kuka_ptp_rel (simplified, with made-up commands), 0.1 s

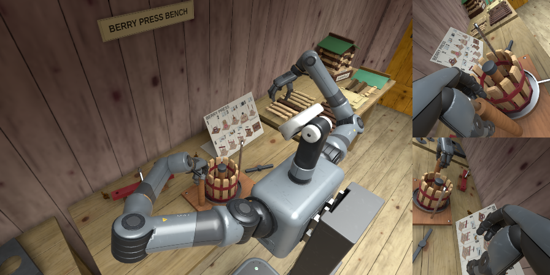R joints 2 81 40 106 114 -102 -27, 425 -439 403, 0 0 -100, 62 78 0, 47, tips 17 15 124, 26 79 125, 6 78 124, -13 40 66. L joints 93 91 -99 126 -63 35 151, 414 95 224, 0 -2 -100, -39 92 -2, 42, tips 17 -17 124, 26 -75 125, 6 -76 125, -13 -40 63. Torso joints 722. Base. Camera -131 520 1057, 58 -49 -66, -66 -76 -1

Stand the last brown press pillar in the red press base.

R: GRIP(47.0)
L: GRIP(42.3)
L: SET_ring({ring_x 0.3, ring_y 0.2, ring_z 1.6})
